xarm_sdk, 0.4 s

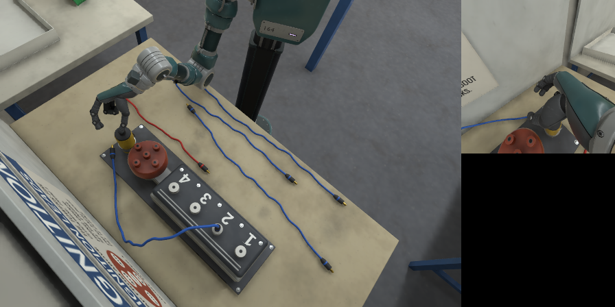R 509 -405 216, 67 1 -74, 4 -100 2, 46, tips 15 16 124, 24 77 126, 6 77 126, -10 40 66, -21 39 60. Base. Camera 846 -66 930, -43 2 -90, -20 97 12
arm.set_servo_cartesian([508.5, -405.0, 215.9, 178.6, -42.3, 3.1])
arm.set_gripper_position(404)
arm.move_thumb(15.1, 16.2, 124.1)
arm.move_index(23.8, 76.9, 125.5)
arm.move_middle(6.2, 76.7, 125.6)
arm.move_ring(-9.5, 39.9, 66.0)
arm.move_little(-21.2, 39.0, 59.7)
base.move(0.0, 0.0, 0.0)

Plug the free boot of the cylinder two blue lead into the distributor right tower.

arm.set_servo_cartesian([516.8, -443.9, 209.2, 182.4, -20.4, 9.2])
arm.set_gripper_position(403)
arm.move_thumb(14.5, 17.0, 124.8)
arm.move_middle(6.2, 76.6, 125.4)
arm.move_ring(-9.5, 39.8, 66.1)
arm.move_little(-20.9, 39.0, 59.0)
base.move(0.1, 0.2, 0.0)
